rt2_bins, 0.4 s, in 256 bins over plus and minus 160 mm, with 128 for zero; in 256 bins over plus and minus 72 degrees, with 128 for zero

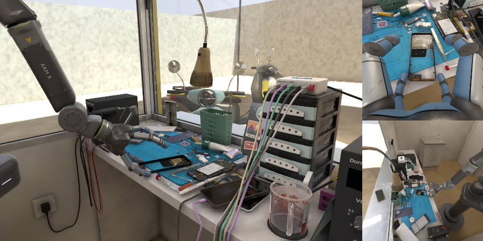R 484 281 56, 74 35 -58, -6 -81 -58, 121, tips 0 -69 147, 68 0 148, 0 68 148, -67 -1 147. Camera 641 -450 361, -8 96 -26, 100 7 -3

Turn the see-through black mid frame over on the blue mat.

0 126 127 126 128 128 128 63 128 131 128 124 128 128 128 124 128 131 128 128
